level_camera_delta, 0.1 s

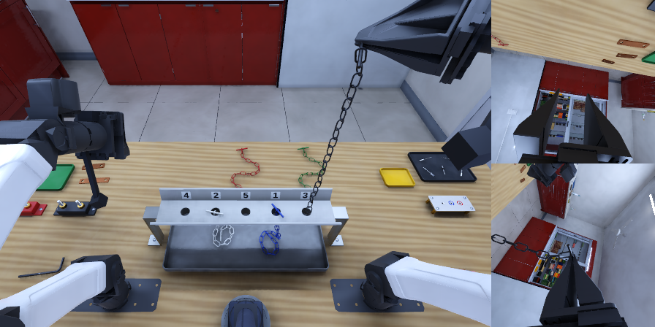R 126 116 263, -78 9 62, -38 -86 -35, 2. L -311 448 411, 0 66 75, -100 -1 2, 47. Head 0 50. Camera 1441, 0 76 64, 100 0 0

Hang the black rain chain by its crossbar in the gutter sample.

R499501503504498501498 L501500501500500500501
